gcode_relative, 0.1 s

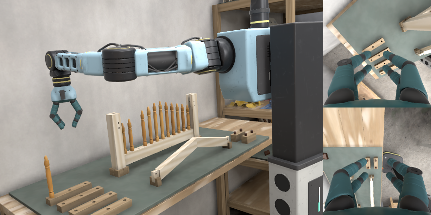R 372 -370 313, 0 0 -100, -97 -26 0, 43, tips 19 -30 131, 19 30 131, -19 30 131, -19 -30 131. L 387 603 265, 0 -1 -100, -31 -95 1, 24, tips 19 20 131, 19 -20 131, -19 -21 131, -19 21 131. Base. Camera -686 858 485, 84 -50 -18, -52 -85 -8

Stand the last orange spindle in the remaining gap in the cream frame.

T1 G91 G1 X0.0 Y0.0 Z0.0 A0.0 B0.0 C0.0 S43.9
T2 G91 G1 X-5.3 Y20.4 Z-6.8 A0.0 B0.0 C2.7 S24.3
